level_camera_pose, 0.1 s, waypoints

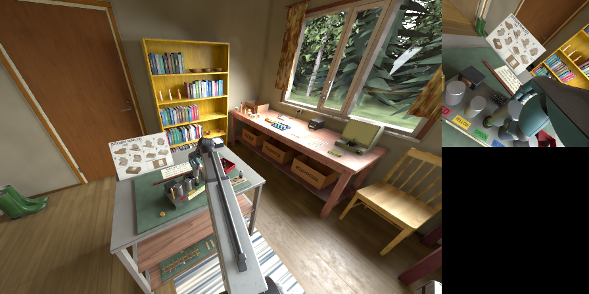R -166 582 742, 0 100 0, -70 0 72, 33, tips 15 21 122, 24 68 123, 6 69 123, -8 29 64, -17 32 56. Base. Camera 797, 0 51 86, 100 0 0
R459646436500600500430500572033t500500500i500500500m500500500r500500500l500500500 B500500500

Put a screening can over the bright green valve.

R458654436500600500430500572019t502520495i498491498m500489497r500500499l501500501
